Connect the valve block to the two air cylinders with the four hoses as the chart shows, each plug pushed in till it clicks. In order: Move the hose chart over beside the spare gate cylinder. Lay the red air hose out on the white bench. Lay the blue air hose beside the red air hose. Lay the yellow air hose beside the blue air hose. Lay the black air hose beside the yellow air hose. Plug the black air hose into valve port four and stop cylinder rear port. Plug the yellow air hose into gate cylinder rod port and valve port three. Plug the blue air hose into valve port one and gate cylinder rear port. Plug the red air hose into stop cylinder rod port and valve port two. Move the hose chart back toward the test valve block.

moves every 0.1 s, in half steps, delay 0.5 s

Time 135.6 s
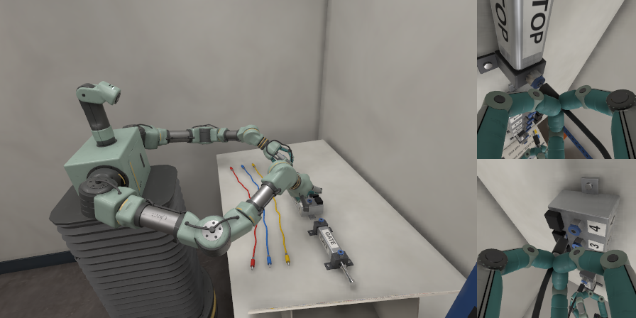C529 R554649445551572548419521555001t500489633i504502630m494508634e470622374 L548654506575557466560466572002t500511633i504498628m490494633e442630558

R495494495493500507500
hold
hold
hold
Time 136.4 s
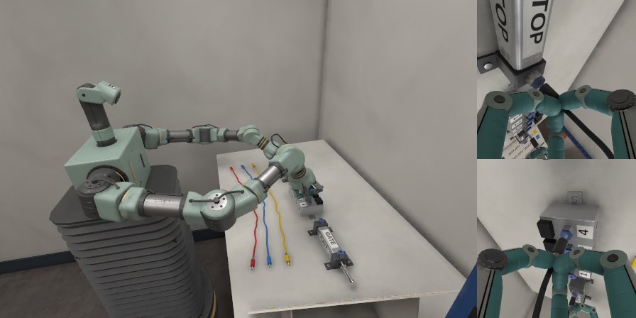C529 R553648443538586533416517551001t500489633i504502630m494508634e474610383 L548654506575557466560466573002t500511633i504498628m490494633e442630558

R500506512
R502510514
R502512514
R503510510
R501508504
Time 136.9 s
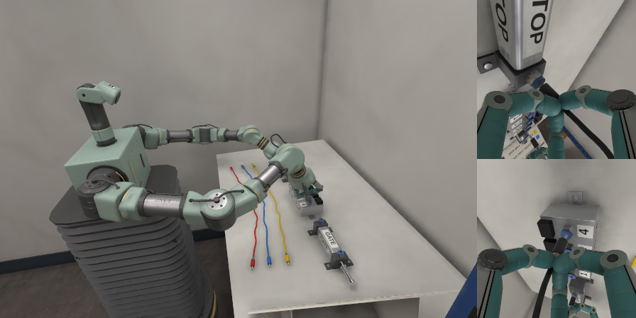C529 R553648444538586533416518551001t500489633i504502630m494508634e474609383 L548654506575557466560466572002t500511633i504498628m490494633e442630558

R500508502
R500508500
hold
R498504500
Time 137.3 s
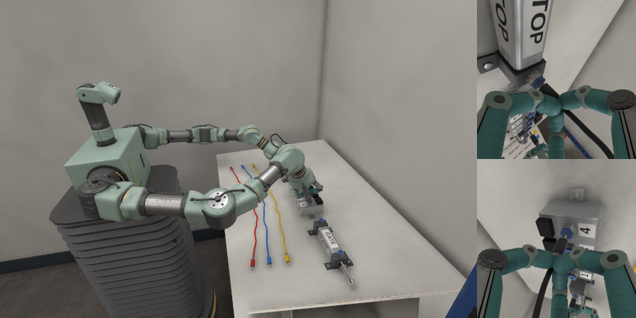C529 R554650446538586533416518551001t500489633i504502630m494508634e474610385 L548654506575557466560466573002t500511633i504498628m490494633e442630558

Rt500506496i497499498m506492494
Rt500507496i496499498m507491494
Rt500508495i495498497m508491493
Rt500509494i494497496m509490491
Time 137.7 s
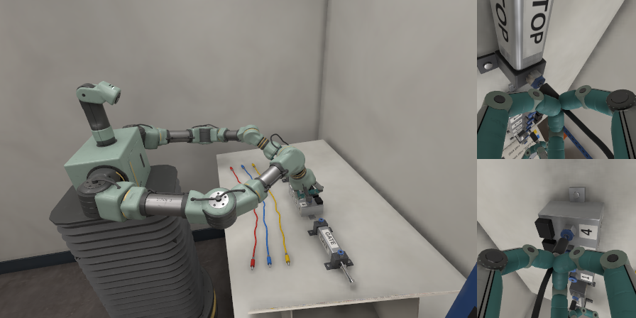C529 R555651446539586533416518551001t500489633i504502630m494508633e475611387 L548654506575557466560466573002t500511633i504498628m490494633e442630558

Rt500510493i493497495m510489490
R498496500
R498490500
R498484500
R496480499t500507495i497498497m507491493
R495480493t500505497i499500500m504493496
R493486489
R494490487
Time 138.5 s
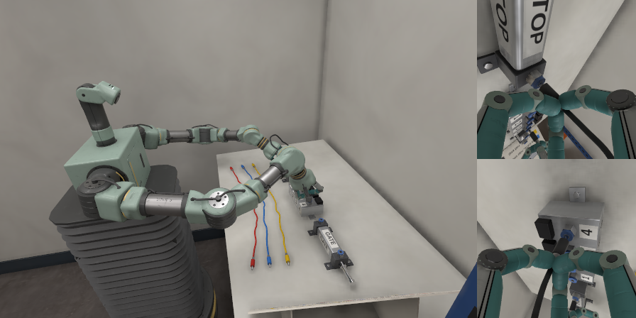C529 R555651446539586533416518551001t500489633i504502630m494508633e475611387 L548654506575557466560466573002t500511633i504498628m490494633e442630558

hold
hold
hold
hold
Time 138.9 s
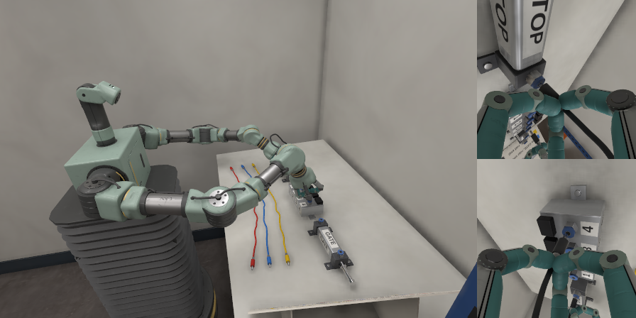C529 R555649446538586533416518551001t500489633i504502630m494508633e475610386 L548654506575557466560466573002t500511633i504498628m490494633e442630558

R498502502
R498508504502500500500
R499512508
R500514512
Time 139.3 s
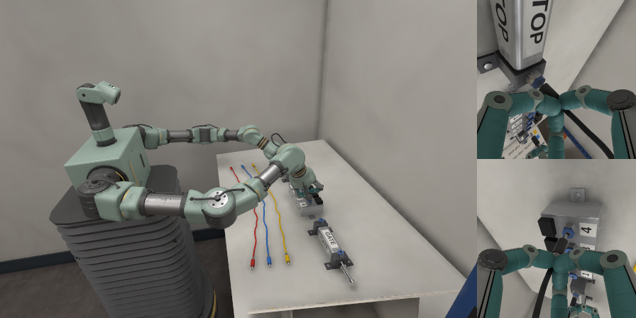C529 R554648445538586533416518551001t500489633i504502630m494508634e474609385 L548654506575557466560466573002t500511633i504498628m490494633e442630558

R502514514
R502514514
R499510508
R498510502i498499499m505492495
R497512494t500507496i497499498m506492494
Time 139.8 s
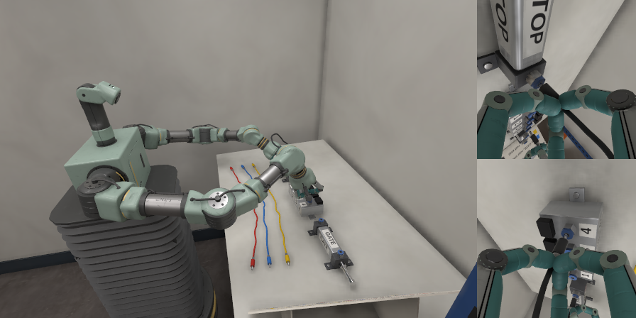C529 R555650446538586534416517551001t500489633i504502630m494508634e475611386 L548654506575557466560466573002t500511633i504498628m490494633e442630558

R497516492t500508495i496498497m508491493
Ri495498497m509491492
Rt500509494i494497496m510490491
Rt500510493i493496495m511489490
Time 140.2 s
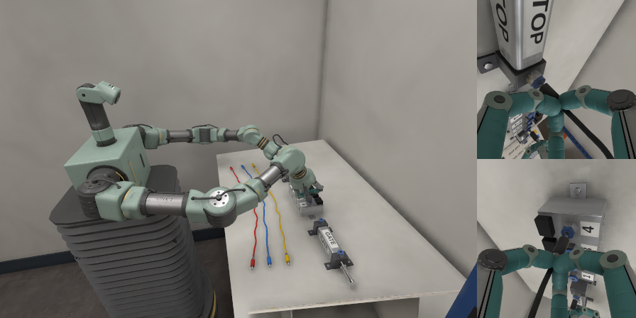C529 R555651448538586534416517551001t500489633i504502630m494508634e475611388 L548654506575557466560466573002t500511633i504498628m490494633e442630558

hold
hold
hold
hold
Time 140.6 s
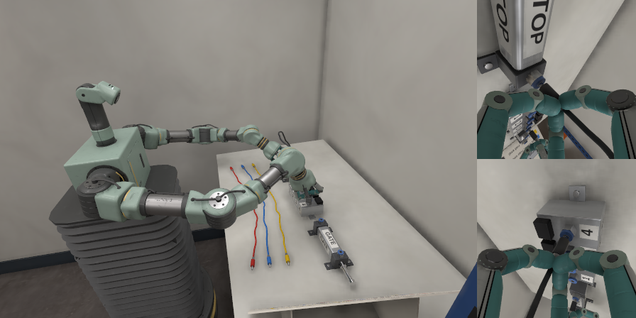C529 R555652447539586534416518551001t500489633i504502629m494508634e475612387 L548654506575557466560466573002t500511633i504498628m490494633e442630558

hold
hold
hold
R497516496t500511492i492496493m512488488 L498510498t500489493i493504496m514509489
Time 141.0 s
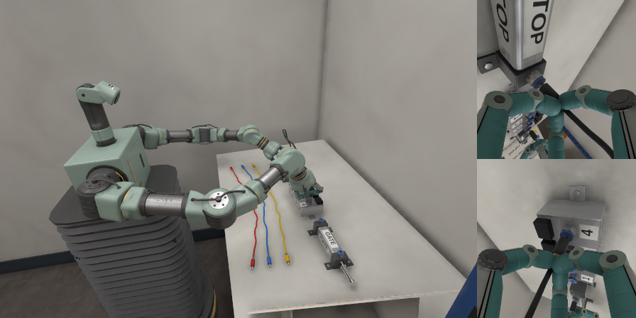C529 R555652447539586534416518551001t500489633i504502629m494508633e475612387 L548654506575557466560466573002t500511633i504498628m490494633e442630558

R497526496t500513491i490495492m514487486 L496518498t500488492i491505495m516510487
R497534494 L496524498t500488491i491505494m516510486
R499540494i490494492 L496532498t500487491
R501546496m514486486 L498538498m517510486
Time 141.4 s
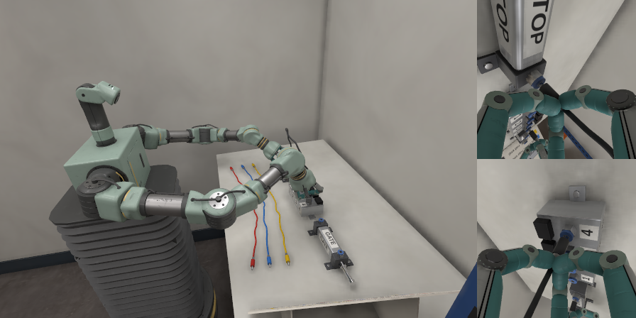C529 R555652447539586534416518551001t500489633i504502629m494508633e475612387 L548654506575557466560466573002t500511633i504498628m490494633e442630558

R501548496i492495494 L498542498
R500538500
Rt500510495i498499500m507488493 L498532498
Rt500509495i502500504m505489494
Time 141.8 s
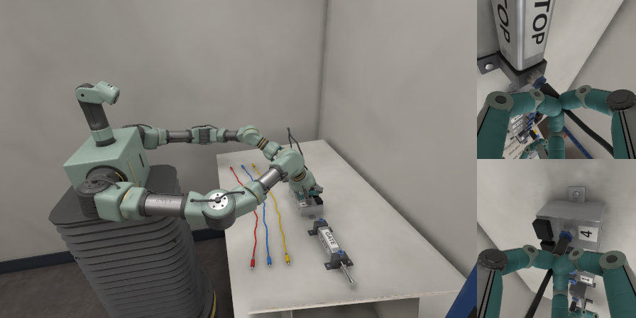C529 R555653447539585534416518551000t500490633i502502628m494509633e474613387 L548654506575556466559465573001t500512633i503498628m490494634e442630558

Ri502501505m506490493
Rt500509494
hold
hold
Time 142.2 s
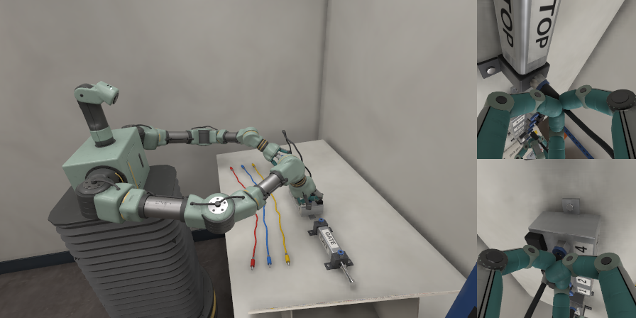C529 R555658445539586534416517552000t500490632i496498621m499508630e474616387 L548656506576555466559464572001t500512633i502499627m490494634e442632558

hold
hold
hold
hold
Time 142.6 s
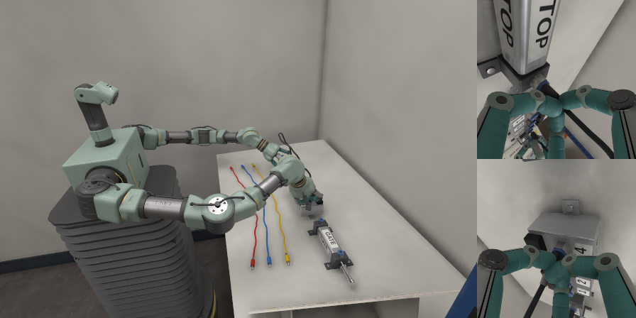C529 R555658445539586534416517552000t500490633i496498621m499508631e474616387 L548656506576555466559464572001t500512633i502499627m490494634e442632558

hold
hold
hold
hold
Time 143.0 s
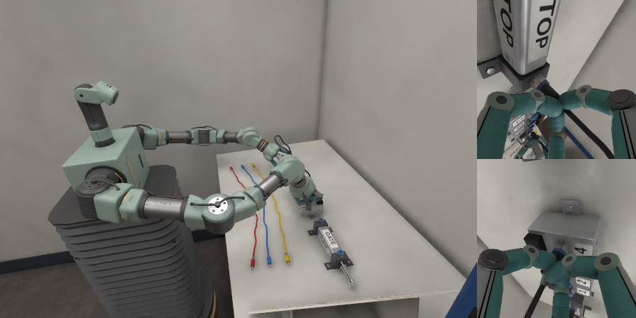C529 R555658445539586534416517552000t500490633i496498621m499508631e474616387 L548656506576555466559464572001t500512633i502499627m490494634e442632558

hold
R498502504
R494498497500500500500m506491493
Rt500505496i507503507m501494496
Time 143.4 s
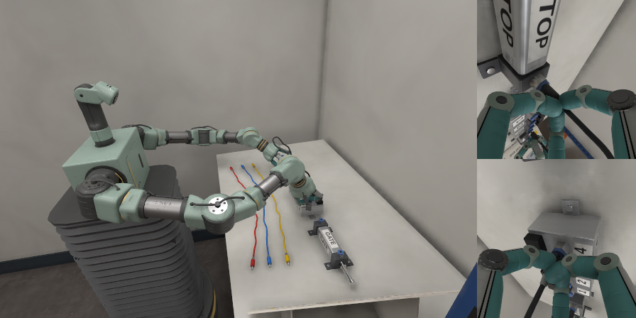C529 R555658445539586534416517552000t500490633i496498621m499508631e474616387 L548656506576555466559464572001t500512633i502499627m490494634e442632558

Rt500495499i515508510m491499499
Rt500489500i521512511m485503501
Ri521512511m485503501
hold
Rm493501501
Rt500499500m497500500
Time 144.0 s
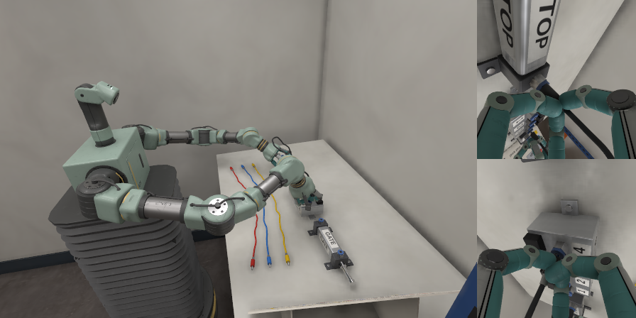C529 R554658445539586534416517552000t500490633i496499622m498508632e474616386 L548656506576555466559464572001t500512633i502499627m490494634e442632558

hold
hold
R500498500500500498500
R500494500505496491500
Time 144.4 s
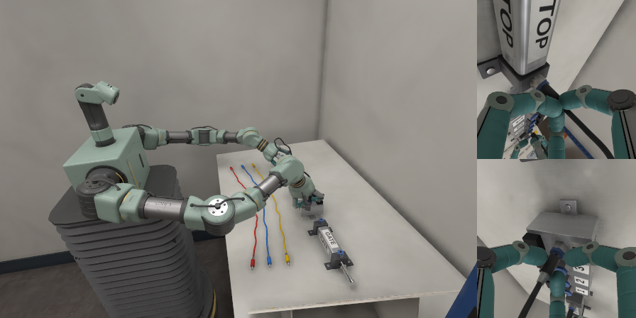C529 R554658445539586534416517552025t500479633i517510633m482511633e474616385 L548656506576555466559464572001t500512633i502499627m490494634e442632558

R500490500509492479500
R498488500514490471500
R498486502514488468500
R498484502516488466500
R498484502516488466500
R498484504516486466500
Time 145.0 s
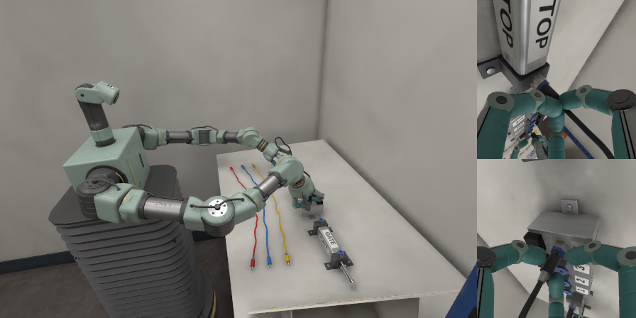C529 R554658445540585535416519551026t500479633i518511633m481511632e474616384 L548656506576555465559464572001t500512633i502499627m490494634e442632558

R498486504514488468500
R503490504511490475500
R505496507
R507498507503498494500
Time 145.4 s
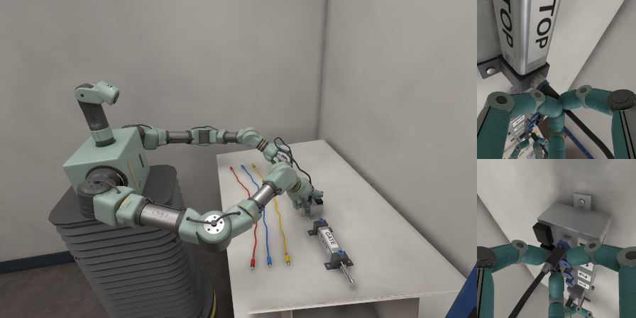C529 R554655445552574544417529548026t500479633i518511633m481511632e471622376 L548656506576555466559464572001t500512633i502499627m490494634e442632558

hold
hold
hold
hold
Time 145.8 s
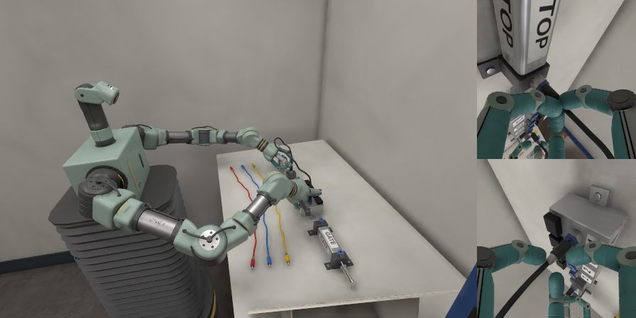C529 R554653446559561552420539545026t500479633i518511633m481511632e467629370 L548656506576555466559464572001t500512633i502499627m490494634e442632558

hold
hold
R502502500
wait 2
R502500502
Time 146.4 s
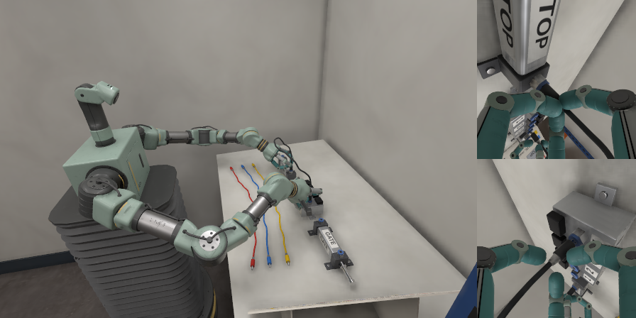C529 R555653447560560553420540545026t500479633i518511633m481511632e467630371 L548656506576555466559464572001t500512633i502499627m490494634e442632558

hold
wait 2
Rt500505500i496498500m503498500
Rt500506500i496497500m504498500
Ri496497500m504498500
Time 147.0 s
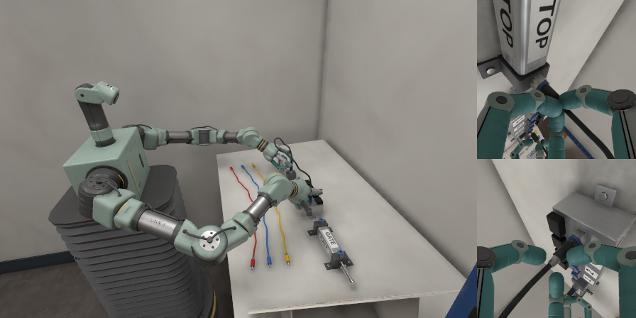C529 R555653447560560553420540545026t500479633i518511633m481511632e467630371 L548656506576555466559464572001t500512633i502499627m490494634e442632558

Rt500504500i500499500m504498500
Rt500504500i501500500m504498500
Rt500499500m504498500
R500500500m504498500
Rm504497500
Rm504497500
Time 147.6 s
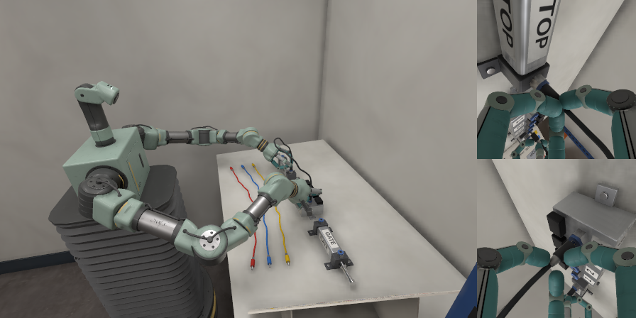C529 R555653447560560553420540545018t500484633i515509633m484509632e467630371 L548656506576555466559464572001t500512633i502499627m490494634e442632558

Rm504497500
Rm504498500
Rt500502499i497499498m502499498
Rt500505498i494497497m505498496
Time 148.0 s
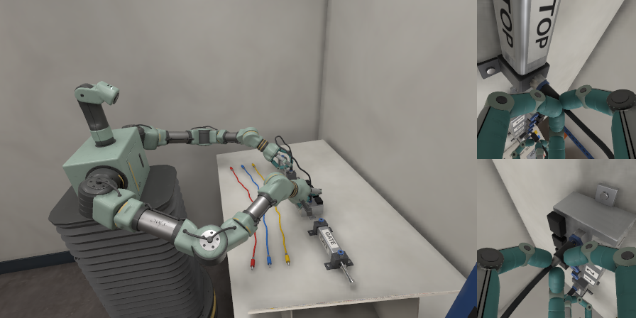C529 R555653447560560553420540545015t500485633i516509633m489507633e467630371 L548656506576555466559464572001t500512633i502499627m490494634e442632558

Rt500506497i493496496m505497495
Rt500504498i495498498m504498497
Ri496498498m504497497
hold
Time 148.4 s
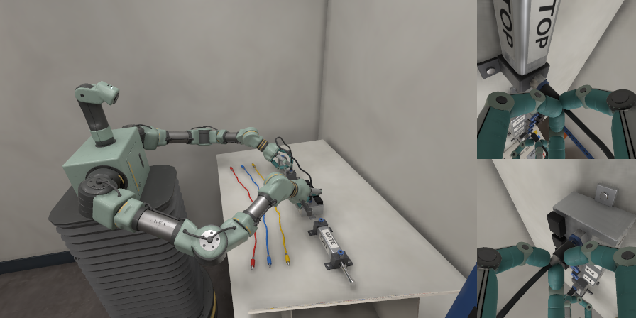C529 R555653447560560553420540545013t500484633i516509633m492504633e467630371 L548656506576555466559464572001t500512633i502499627m490494634e442632558

hold
hold
R500508502
R500516502
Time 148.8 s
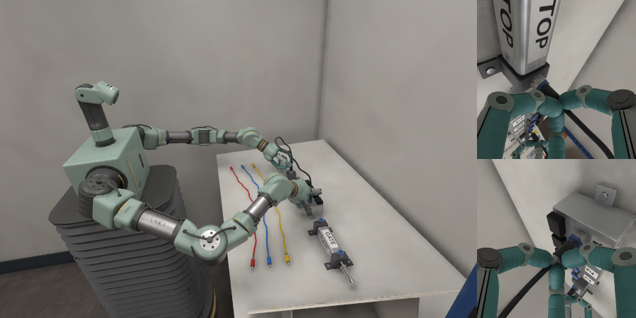C529 R555653447560560553420540545009t500485633i513507631m493504632e467630371 L548656506576555466559464572001t500512633i502499627m490494634e442632558

R500526502
R500532500t500504498m505497497
R502538500i497498499m507497496
R502540500t500505497i497499499m508497495
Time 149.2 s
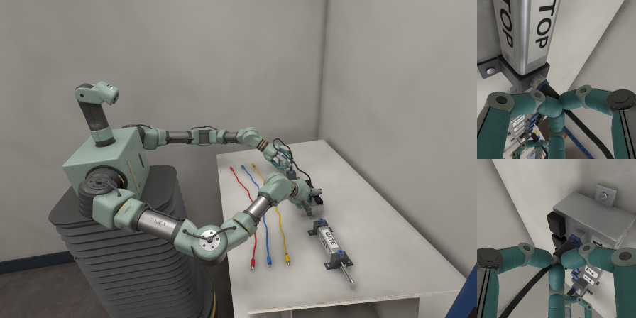C529 R555653447560560553420540545009t500485633i513507631m493504632e467630371 L548656506576555466559464572001t500512633i502499627m490494634e442632558

R500536498t500506497i497499499m510496494
R500534498t500507496i498499499m512496493
Rt500508496i498499499
Rt500509495i497498499m514496492
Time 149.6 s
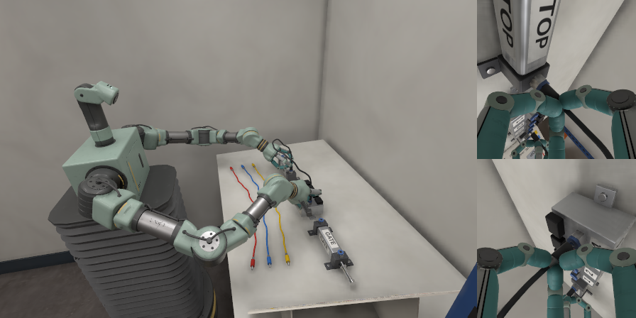C529 R555654447561559553421541545008t500485632i510506629m491503633e467631371 L548656506576555466559464572001t500512633i502499627m490494634e442632558

hold
Ri496498498m515495490
Rt500510494m516495490
hold
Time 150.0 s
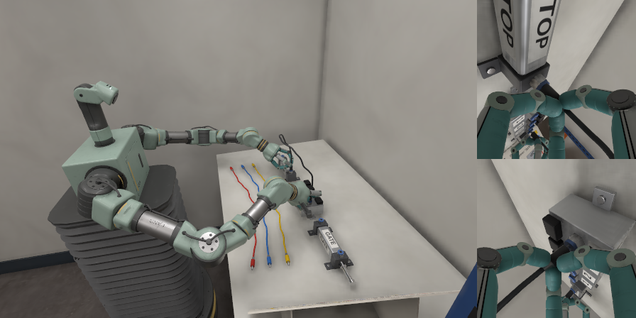C529 R555656447561558553421541545009t500484633i508505628m488503633e466632372 L548656506576555466559464572001t500512633i502499627m490494634e442632558

Rt500511493i496498498m517494488
hold
Rt500512493i496498498m518493487
hold
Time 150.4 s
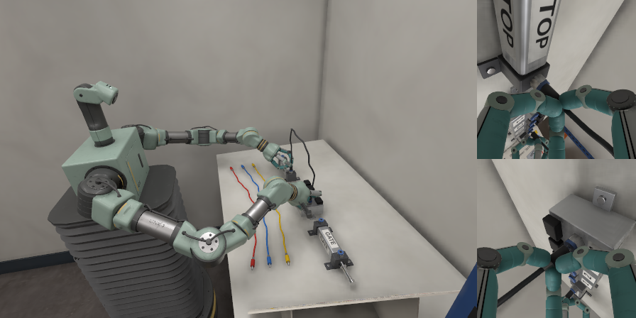C529 R556656447561558553421541545008t500484633i507504628m488503633e466632372 L548656506576555466559464572001t500512633i502499627m490494634e442632557

Rt500513492i497498498m519493486
hold
hold
hold
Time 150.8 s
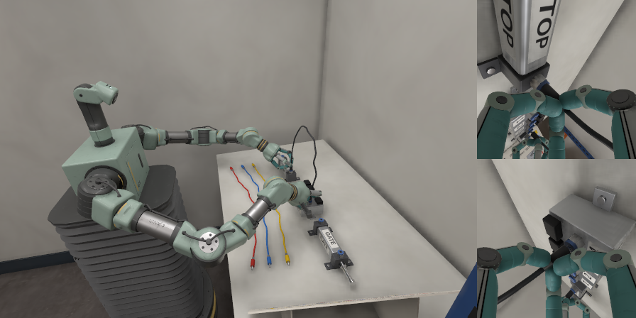C529 R556656447561558553421541545006t500484633i504503626m488503633e466633372 L548656506576555466559464572001t500512633i502499627m490494634e442632557

hold
hold
R496536498
R492540499
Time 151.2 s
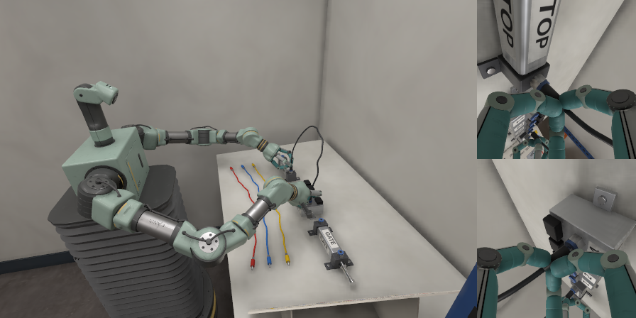C529 R556656447561558553421541545004t500484632i502501625m488503633e466632372 L548656506576555466559464572001t500512633i502499627m490494634e442632557

R492544499
R492546497i500501500
hold
R496536498
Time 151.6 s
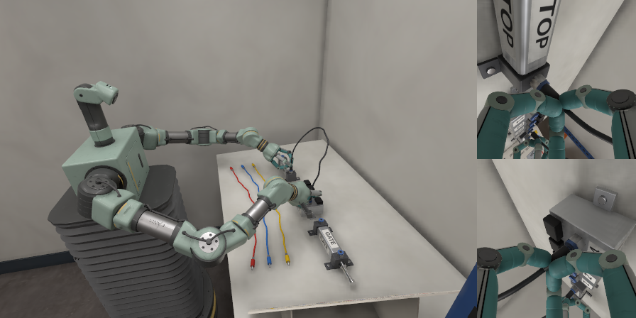C529 R556656447561558553421541545003t500485632i501500624m488503633e466632372 L548656506576555466559464572001t500512633i502499627m490494634e442632558

hold
hold
hold
hold
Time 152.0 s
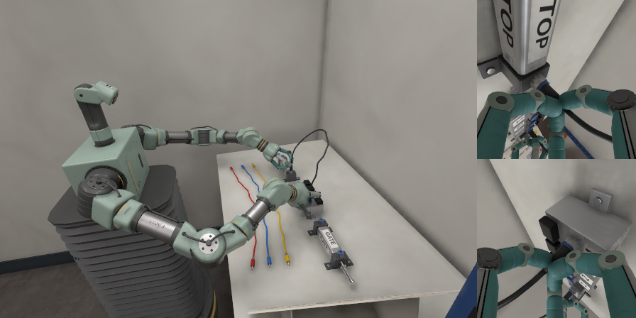C529 R555657447561558553421542546002t500485632i501500623m489504633e466633372 L548656506576555466559464572001t500512633i502499627m490494634e442632558

hold
hold
hold
R496520498 L498516498
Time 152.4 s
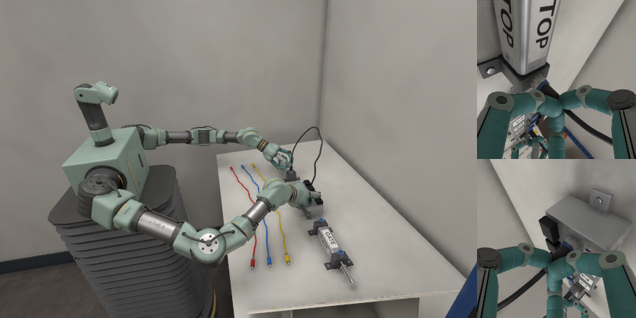C529 R555657447562558553421542546002t500485632i501500623m489504633e466633372 L548656506576555466559464572001t500512633i502499627m490494634e442632558

R496506498 L498502498
R496496498 L498494498
R496492498 L496488498
R494492497
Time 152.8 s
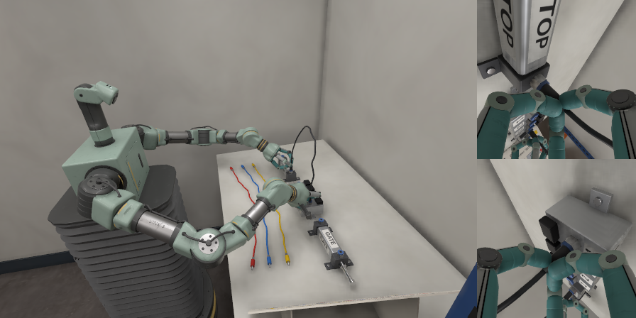C529 R555657447562558553421542546002t500485632i501500623m489504633e466633372 L548656506576555466559464572001t500512633i502499627m490494634e442632558

hold
L496490498t500488492i493504496m515510487
L496490499500500498500t500490493i495503497m513509489
Rt500512493i498499501m518489486 Lt500489492i493504496m514510488
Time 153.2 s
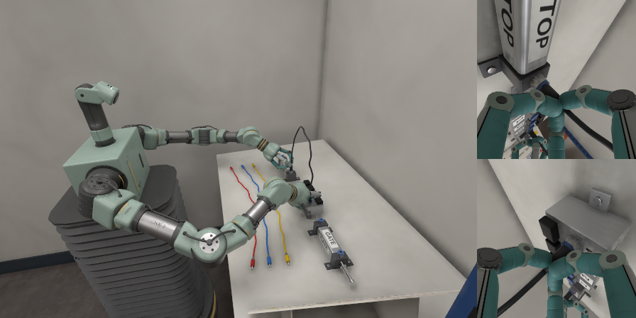C529 R555657447561559553421541545002t500486632i501500623m490505633e466633371 L548656506575557466559465572001t500512633i502499627m490494634e442631558

R494496497 Lt500488491i492505494m516511486
Lt500487490i490506493m517511485
Rt500513491i497498500m519488484 L496494498
hold
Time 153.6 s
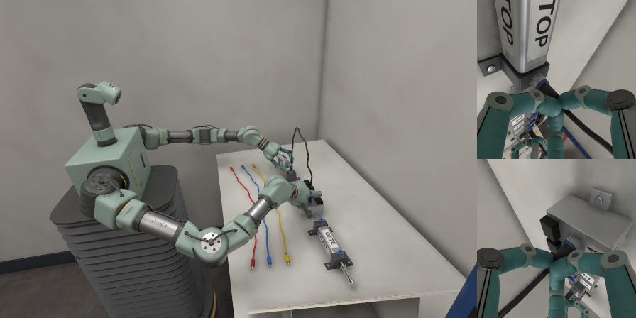C529 R555656447560560553420540545001t500487632i502501623m491506633e466632371 L548656506574558466560466573001t500511633i503498628m491493634e442630558

hold
hold
Rt500514490i497498500m520487483 Lt500487490m516512484
hold
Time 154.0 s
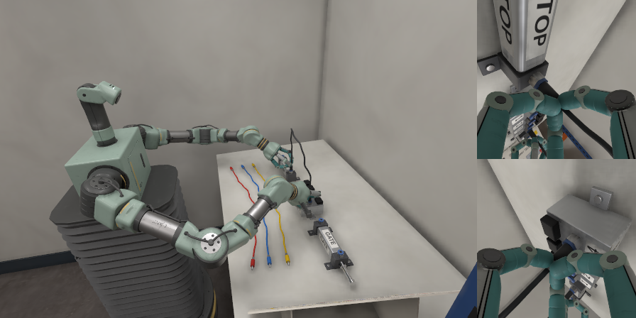C529 R555656447560560553420540545000t500487634i501501624m491506635e466632371 L548655506575557466560465573001t500510634i503498628m492493634e442630558

hold
hold
hold
hold
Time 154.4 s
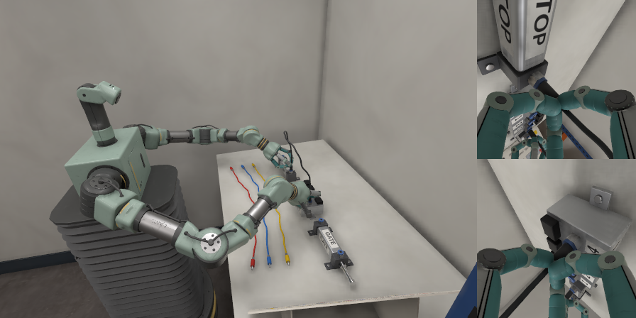C529 R555656447560560553420540545000t500488634i500500623m492506635e466632371 L548655506575557466559465573001t500510634i503498628m492492634e442630558

hold
R496502498t500514490 L496498499t500487491m516512485
R496504498t500508493i505503504m512491488 L496500499t500493494i497502498m509508490
Rt500497498i515509508m499499495 Lt500504498i508495502m497501495
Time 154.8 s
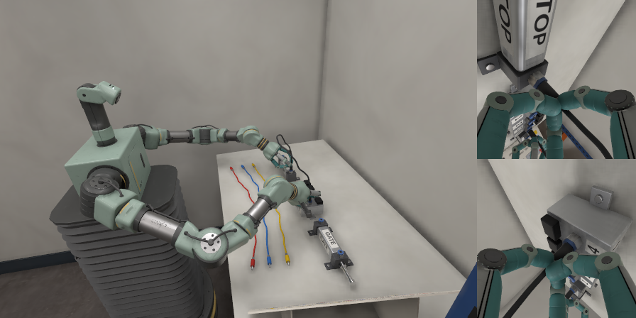C529 R555656447560560553420540545001t500488634i498498623m492506635e466632371 L548655506575557466559465573001t500510634i503498628m492492634e442630558

Rt500491498i521512509m490504497 Lt500511499i515491504m490497498
Rt500490499i521513510m489505498 Lt500511500i515491505m489497499
Rt500491499i516510506m489506499 Lt500509501i511494503m491496502
Rt500497500i506504502m495503500 Lt500503500
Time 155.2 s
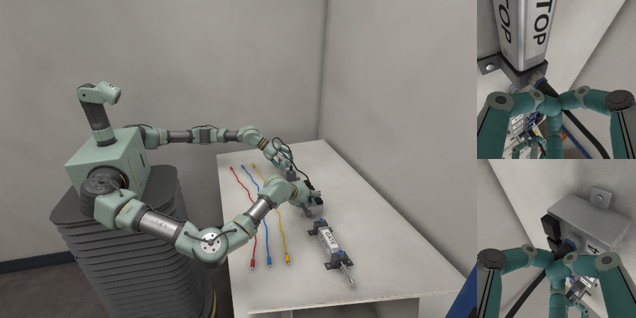C529 R555656447560560553420540545001t500488634i498498623m492506635e466632371 L548655506575557466559465573001t500510634i503498628m492492634e442630558

R498496502i502501500m499501500 L498498500
hold
hold
Ri501500501
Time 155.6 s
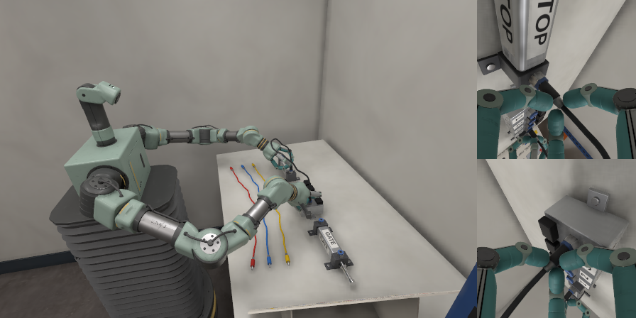C529 R555657447560560553420540545019t500481632i514508631m485509632e466632370 L548655505575557466560465572019t500519632i514492631m485491632e442631558

hold
hold
R471492486 L471492506
R447486471498498500500 L444486513502502502500
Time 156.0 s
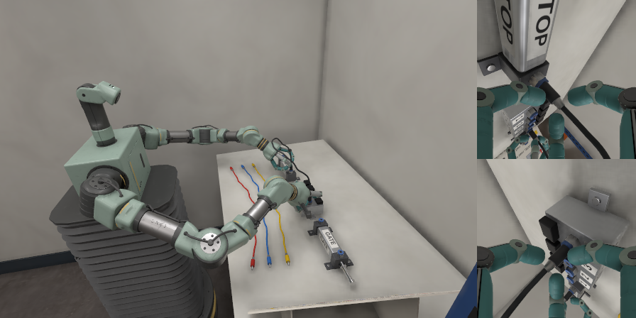C529 R555657447560560553420540545028t500478632i519511632m481511632e466632371 L548655505575557466560465573028t500522632i519489633m481489633e442631558

R425478456485494506500 L421480518511506509500
R417472453470486512500i500501500 L415476520522514517500
R423472456455478519500i499500500 L421476518537522527500
R433478457447474524500 L429478519546530536500
R445482453440472527500 L437482522553534541500
R454486446438472528500 L440484527555536543500
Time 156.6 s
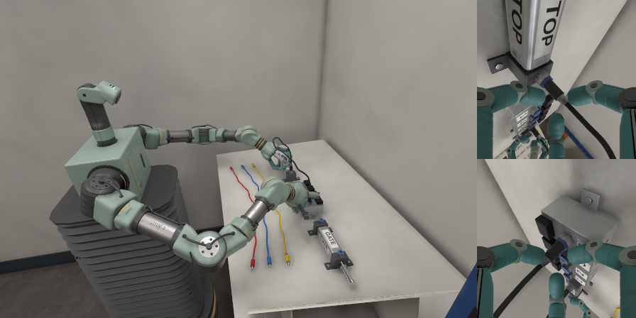C529 R551656445560561552420540545029t500478632i520511633m481511632e465632368 L544655507574557466560465572028t500522632i519489633m481489633e440631561

R462486437438472528500 L443488533557536543500
R464488435438472528500 L447490540557536543500
R468488432438472528500 L448492544557536543500
R470490432438472528500 L450494546557536543500
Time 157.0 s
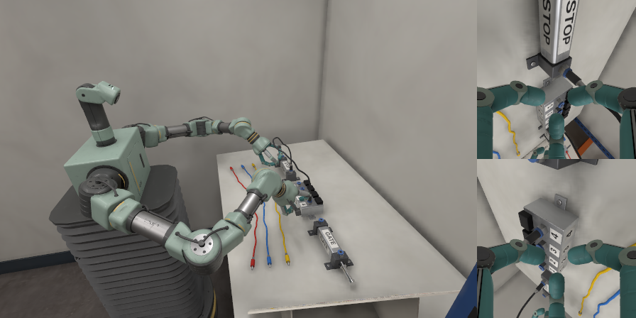C529 R539653438549576543413541527028t500478632i519511633m481511632e464623360 L532652510562573470572462558028t500522632i519489633m481489633e438622567

R471492430438472528500 L452494546559536544500
R471492430438472526500 L452496546559534544500
R469492430438472526500 L452496546559534544500
R470494432438472526500 L452498546557534543500
